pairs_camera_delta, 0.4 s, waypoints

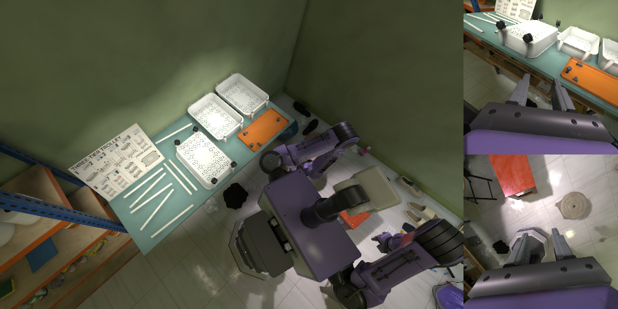R 705 427 991, 18 36 92, 45 80 -40, 44. L 264 63 1215, -86 -11 51, 34 -85 40, 44. Base. Camera 1259, -2 -44 -90

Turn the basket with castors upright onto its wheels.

R: position x=+0 y=-2 z=+1 rotation rx=-0.2 ry=+0.1 rz=+0.5 | L: position x=-2 y=+0 z=+0 rotation rx=-0.2 ry=+0.0 rz=-0.3 | base forward=-19 left=+1 turn_left=-4.0
